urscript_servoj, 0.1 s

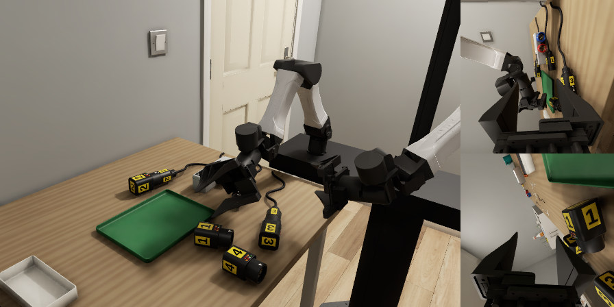R joints -3 36 114 -48 75 -64, 648 -326 917, 96 20 -20, -28 44 -85, 75. L joints 35 47 82 -10 35 66, 419 -149 951, -7 -96 -28, 1 28 -96, 75. Camera 1228 148 1385, -74 -53 -41, -59 80 4
servoj([-0.0533, 0.6345, 1.9922, -0.8426, 1.3138, -1.1172]) # right
rq_move(0) # right
servoj([0.6095, 0.8144, 1.4362, -0.1680, 0.6036, 1.1487]) # left
rq_move(2) # left

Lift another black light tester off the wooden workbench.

servoj([-0.0095, 0.5937, 1.9570, -0.7190, 1.4481, -0.9320]) # right
rq_move(2) # right
servoj([0.6143, 0.8752, 1.3456, -0.1595, 0.6260, 1.1731]) # left
